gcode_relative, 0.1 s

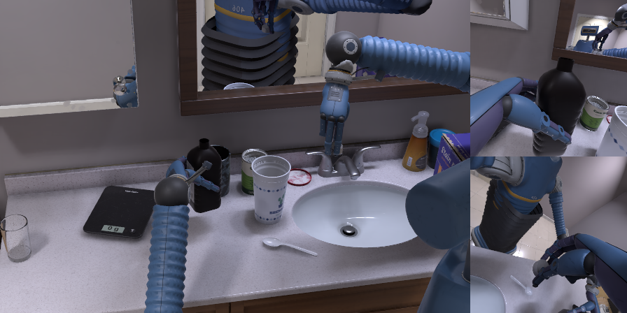R 483 -347 327, 0 0 -100, -35 94 0, 32, tips 15 18 145, 24 67 143, 5 64 142, -9 36 58. L 797 -224 160, -12 -81 -58, -96 25 -16, 77, tips 14 4 145, 22 -87 142, 5 -88 142, -11 -89 138. Camera -158 965 1239, 49 -68 -55, -81 -59 2

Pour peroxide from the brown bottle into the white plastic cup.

T1 G91 G1 X0.0 Y0.0 Z0.0 A0.0 B0.0 C0.0 S17.8
T2 G91 G1 X-1.1 Y-0.2 Z1.3 A0.9 B-0.3 C-0.5 S62.0
